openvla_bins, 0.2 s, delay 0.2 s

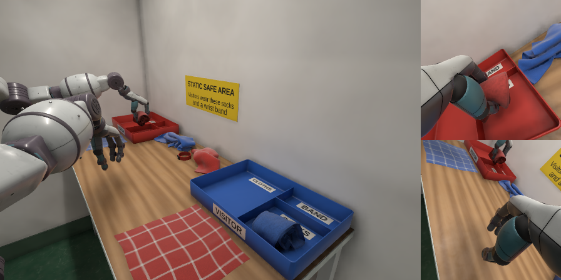R -370 76 839, -1 93 36, 17 -36 92, 42, tips 21 26 153, 30 89 155, 6 89 155. L -406 -123 1341, -3 94 35, -81 18 -56, 13, tips 23 -39 154, 30 -74 156, 6 -71 155. Base. Camera 477, 1 -93 -36

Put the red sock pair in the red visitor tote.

128 128 128 128 128 128 91 128 128 128 128 128 128 128 128 128 128 132 129 127 127 128 1 128 130 128 128 127 128 128 128 128 128 128 128
